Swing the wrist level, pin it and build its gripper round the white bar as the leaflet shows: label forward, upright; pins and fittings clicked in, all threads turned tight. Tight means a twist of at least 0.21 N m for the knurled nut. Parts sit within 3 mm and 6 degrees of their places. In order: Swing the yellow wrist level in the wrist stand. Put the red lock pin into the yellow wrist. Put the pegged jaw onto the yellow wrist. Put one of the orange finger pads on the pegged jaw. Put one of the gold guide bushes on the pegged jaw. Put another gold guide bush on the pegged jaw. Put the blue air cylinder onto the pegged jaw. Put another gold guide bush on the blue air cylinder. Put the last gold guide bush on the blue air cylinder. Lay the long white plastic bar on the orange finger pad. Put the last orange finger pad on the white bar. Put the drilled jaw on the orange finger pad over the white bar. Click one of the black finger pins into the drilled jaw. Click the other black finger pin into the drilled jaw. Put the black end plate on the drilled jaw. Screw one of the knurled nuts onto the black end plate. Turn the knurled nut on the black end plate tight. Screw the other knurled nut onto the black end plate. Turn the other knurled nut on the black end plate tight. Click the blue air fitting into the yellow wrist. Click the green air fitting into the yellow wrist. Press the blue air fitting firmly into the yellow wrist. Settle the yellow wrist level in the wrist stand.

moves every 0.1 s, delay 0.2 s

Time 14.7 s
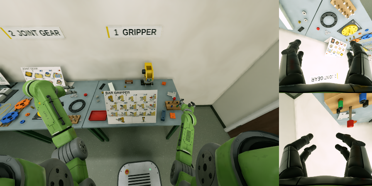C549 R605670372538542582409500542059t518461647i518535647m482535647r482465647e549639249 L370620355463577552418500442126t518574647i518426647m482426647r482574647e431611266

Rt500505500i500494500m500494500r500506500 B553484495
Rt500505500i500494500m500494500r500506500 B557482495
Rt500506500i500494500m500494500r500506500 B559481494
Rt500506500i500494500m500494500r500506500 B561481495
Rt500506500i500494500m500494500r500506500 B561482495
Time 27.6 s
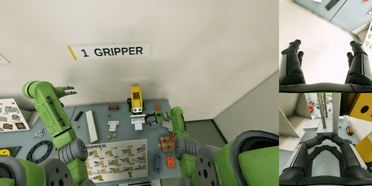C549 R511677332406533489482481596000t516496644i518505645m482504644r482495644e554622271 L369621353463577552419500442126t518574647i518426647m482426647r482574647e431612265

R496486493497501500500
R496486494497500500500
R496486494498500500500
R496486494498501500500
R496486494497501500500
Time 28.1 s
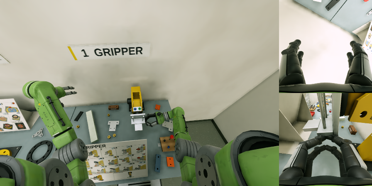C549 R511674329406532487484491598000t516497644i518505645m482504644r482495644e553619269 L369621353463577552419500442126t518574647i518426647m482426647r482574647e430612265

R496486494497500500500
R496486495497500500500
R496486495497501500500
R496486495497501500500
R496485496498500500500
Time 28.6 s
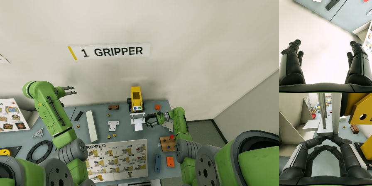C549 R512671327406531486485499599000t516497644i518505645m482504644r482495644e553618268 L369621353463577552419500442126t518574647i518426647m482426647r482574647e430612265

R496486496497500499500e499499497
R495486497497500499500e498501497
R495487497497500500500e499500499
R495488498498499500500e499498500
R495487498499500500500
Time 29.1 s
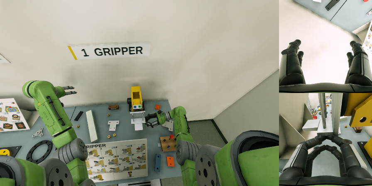C549 R512667326406531484486508599000t516497644i518505645m482504644r482495644e553616267 L369620354463577552419500442126t518574647i518426647m482426647r482574647e430612266

R495487498500500500500
R495487498t504528480
hold
Ri500456464
hold
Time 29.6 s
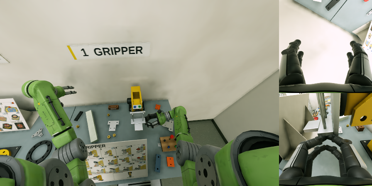C549 R512667324406530483486513598000t515498644i518506646m482504644r482495644e552616266 L369620353462577552419500442126t518574647i518426647m482426647r482574647e430611265

hold
R495489500
R495492501505499501500
R496495501506499501500
R496498502506500500500
R497502503506500500500
R500504504506500500500
R510500505504500500500
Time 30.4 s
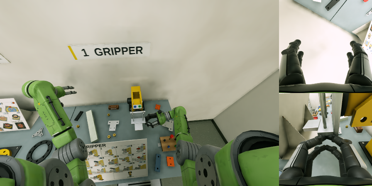C549 R512668326406530484486508599000t516497644i518505646m482504644r482495644e553617267 L369620354463577552419500442126t518574647i518426647m482426647r482574647e430612266

R522495505503499499500t501528480i500457465m500460469r500540469
R526496507503498496500t500518488i500469478m500472481r500528481
R522501509505496491500t500495498i500497495m500499497r500501497
R513507509507494487500t500479502i500519501m500520502r500480502
R505510509508492485500t501480502i500523502m500522503r500478503
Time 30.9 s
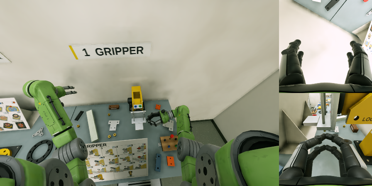C549 R520668330407533485485501599000t518496645i518505646m482505644r482495644e556617271 L370621354463577552418500442126t518574647i518426647m482426647r482574647e431612267

R501512509509492485500r500482503
R500513509509492485500i500509501
R501514509509493484500t500498500m500503500
R501513509509493484500
R501513508509493484500
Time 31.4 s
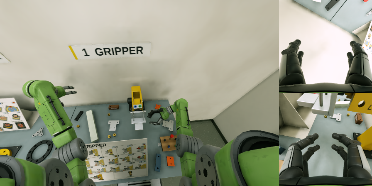C549 R523674335421558480471492595036t519474646i518526646m482526647r482474647e555618275 L370620354463577552419500442126t518574647i518426647m482426647r482574647e431612267

R500513508509493485500
R500513508508493485500
R500512508508493486500
R501508506506495490500
R501505503504497494500
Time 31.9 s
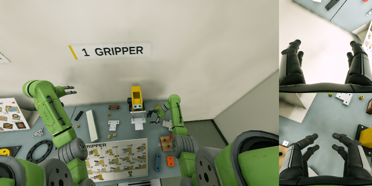C549 R524683340443580481455489589037t519473646i518526647m482527647r482473647e552621276 L369620354463577552419500442126t518574647i518426647m482426647r482574647e431612267

R500502500502499497500
R500500499
R501499499
hold
B499499500
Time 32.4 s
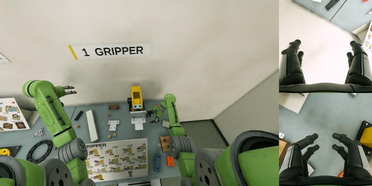C549 R524686342453587484449488585037t519473646i518526647m482527647r482473647e550622275 L369620354463577552419500442126t518574647i518426647m482426647r482574647e431612267

B492494501
B480486501
B468478502
B463474503
B465475503
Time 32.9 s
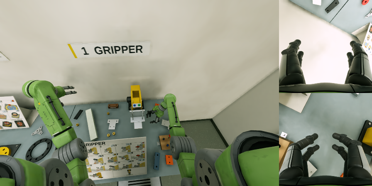C549 R526686340453587483449489585037t519473646i518526647m482527647r482473647e551622274 L370622353463577552419500442126t518574647i518426647m482426647r482574647e432611266

B474482501
B488492500
hold
hold
hold
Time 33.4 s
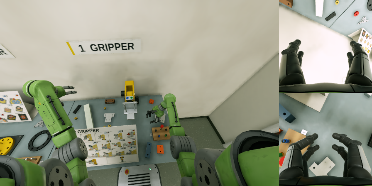C548 R523685344452586485449487585037t519473646i518526647m482527647r482473647e547622279 L368618356462576553419500442126t518574647i518426647m482426647r482574647e428612271

hold
R504497494501500500500
hold
hold
hold
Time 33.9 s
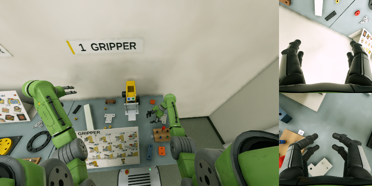C549 R525686342453587484449488585037t519473646i518526647m482527647r482473647e550622275 L370620354463577552419500442126t518574647i518426647m482426647r482574647e431612267

hold
hold
R500493498502499498500
R501486497504497496500
R501478497506495492500
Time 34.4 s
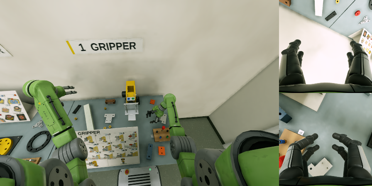C549 R525686342454587484449489585037t519473646i518526647m482527647r482473647e550622275 L370621354463577552419500442126t518574647i518426647m482426647r482574647e431611267

R501472497508494488500
R505472496509493486500
R510475493509492485500
R516482489509491485500
R521489485510491485500
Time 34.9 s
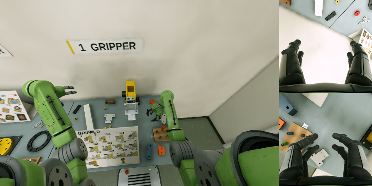C549 R527674341472596493438488578037t519473646i518526647m482527647r482473647e548619269 L370620354463577552419500442126t518574647i518426647m482426647r482574647e431612267

R527495482510492486500
R530498481510492486500
R531500480509492485500
R530501480509492485500
R526501483508493487500
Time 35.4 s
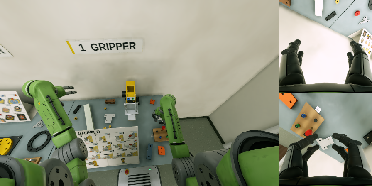C549 R540669333498600509425493565037t519473646i518526647m482527647r482473647e548621254 L369620354463577552419500442126t518574647i518426647m482426647r482574647e431612267

R520502487506495490500
R512505492504497494500
R506508496
R502506498500500499500
hold
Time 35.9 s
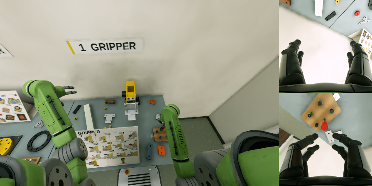C549 R551671327514597521418499557037t519473646i518526647m482527647r482473647e550625239 L369620355463577552419500442126t518574647i518426647m482426647r482574647e431612268

hold
R501499499
hold
hold
hold
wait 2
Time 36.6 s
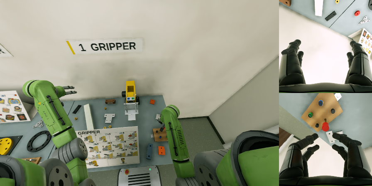C549 R551672327515597521418500557037t519473646i518526647m482527647r482473647e550626239 L369620355463577552419500442126t518574647i518426647m482426647r482574647e431612268

R500504499
R499510499
R499516498
R500519498501500500500t500502500i500497500m500497500r500503500
R500518499t500504500i500495500m500495500r500505500
R500514499t500504500i500495500m500495500r500505500
R500510499t500504500i500495500m500495500r500505500
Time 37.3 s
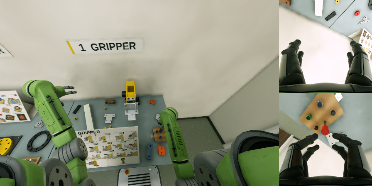C549 R551678327515597521418500558036t519474646i518526647m482527647r482474647e550627238 L369620355463577552419500442126t518574647i518426647m482426647r482574647e431612268

R501507499t500504500i500495500m500495500r500505500
Rt500504500i500495500m500495500r500505500
Rt500504500i500495500m500495500r500505500
Rt500502500i500498500m500495500r500505500
Rt500499500i500500499m500495500r500505500
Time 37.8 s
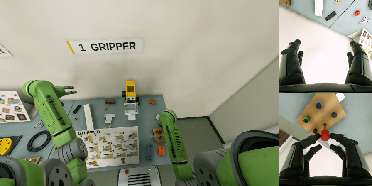C549 R551683327515597521418500557022t519480646i518518647m482519647r482482647e550629237 L369620355463577552419500442126t518574647i518426647m482426647r482574647e431612268

Rm500495500r500505500
Rm500495500r500505500
Rm500495500r500505500
Ri500501500m500495500r500505500
Rm500495500r500505500
